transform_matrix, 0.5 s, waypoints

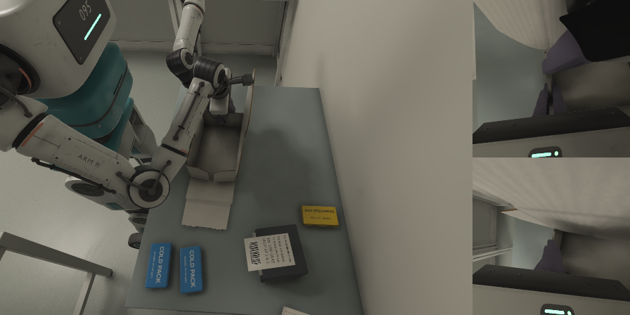R 442 68 95, 17 40 -90, -5 -91 -42, 0. L 408 76 34, 43 -4 -90, -9 -100 0, 8. Base. Camera 474 -518 703, -1 54 -84, 100 3 0
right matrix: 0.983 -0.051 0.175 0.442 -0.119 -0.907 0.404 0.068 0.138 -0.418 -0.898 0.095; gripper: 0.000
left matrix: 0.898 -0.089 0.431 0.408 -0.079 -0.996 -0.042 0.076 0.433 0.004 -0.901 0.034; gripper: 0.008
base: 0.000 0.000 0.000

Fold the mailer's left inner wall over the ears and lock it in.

right matrix: 0.983 -0.051 0.175 0.442 -0.118 -0.907 0.404 0.062 0.138 -0.418 -0.898 0.070
left matrix: 0.901 -0.089 0.424 0.407 -0.080 -0.996 -0.040 0.078 0.425 0.002 -0.905 0.027; gripper: 0.023
